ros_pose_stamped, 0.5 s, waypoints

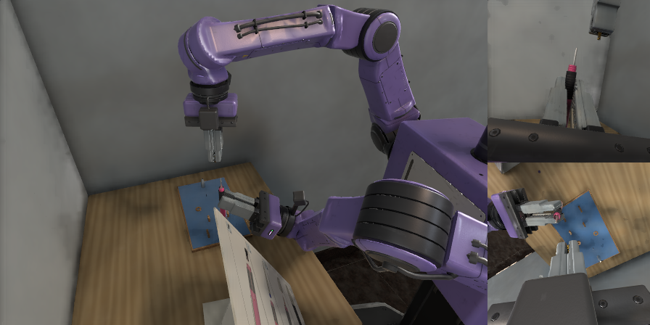R 542 -129 269, 0 -1 -100, 99 -15 0, 4. L 526 -95 172, 90 -14 42, -15 -99 0, 12. Base. Camera 536 384 585, -9 -83 -55, -99 11 -1
right_pose: {position: {x: 0.5423, y: -0.1293, z: 0.2690}, orientation: {x: 0.759, y: 0.651, z: -0.003, w: 0.002}}
right_gripper: {position: 0.0037}
left_pose: {position: {x: 0.5264, y: -0.0951, z: 0.1718}, orientation: {x: 0.537, y: -0.041, z: 0.840, w: 0.064}}
left_gripper: {position: 0.0120}
base: {forward: 0.0000, left: 0.0000, turn_left: 0.000}

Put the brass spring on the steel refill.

right_pose: {position: {x: 0.5359, y: -0.0985, z: 0.2531}, orientation: {x: 0.759, y: 0.651, z: -0.001, w: 0.000}}
right_gripper: {position: 0.0000}
left_pose: {position: {x: 0.5265, y: -0.0952, z: 0.1717}, orientation: {x: 0.537, y: -0.042, z: 0.840, w: 0.064}}
left_gripper: {position: 0.0005}
base: {forward: 0.0002, left: 0.0000, turn_left: 0.000}
